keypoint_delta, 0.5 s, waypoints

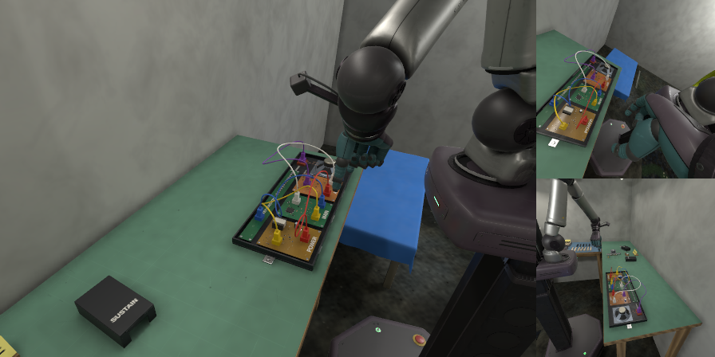R 154 295 493, -9 99 7, 53 -1 85, 39, tips 15 9 125, 14 84 126, 6 43 74, -10 40 66, -21 39 60. Base. Camera 557, 2 53 85, 100 -4 0

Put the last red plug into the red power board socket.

done
